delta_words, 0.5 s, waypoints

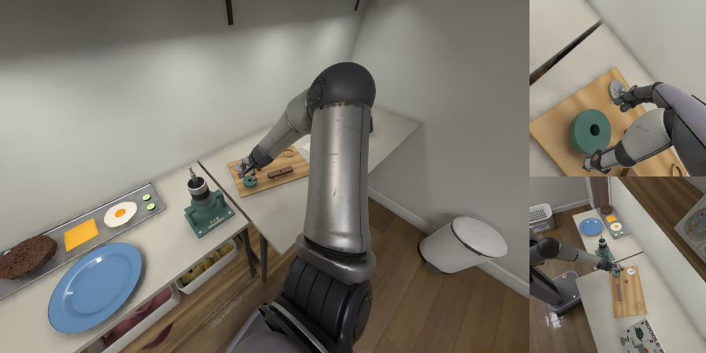R -61 515 488, 0 100 0, -52 0 85, 71, tips 12 -2 105, 20 81 105, 5 81 105, -8 34 56. Base. Head -49 47. Camera 585, 0 73 68, 100 0 0

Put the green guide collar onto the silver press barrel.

R left 1 down 35 away 2 open 1t500500500i500500500m500500500r500500500 B500500500
